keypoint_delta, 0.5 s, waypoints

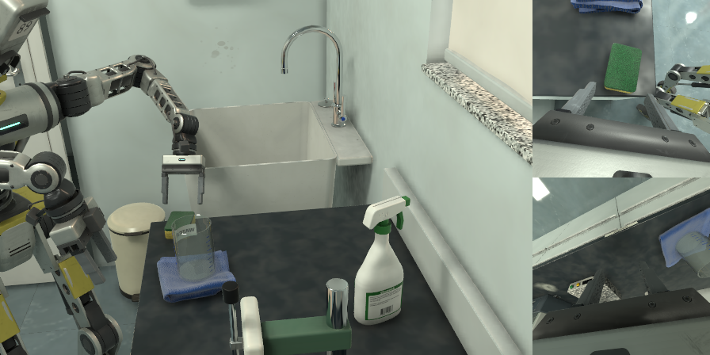R -328 632 923, 34 94 -2, 7 0 100, 60. L -258 770 1430, -5 82 -57, -100 1 9, 86. Camera 829, -2 45 90, 100 4 0

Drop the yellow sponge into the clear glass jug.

R501501500 L504540481501500502489501500
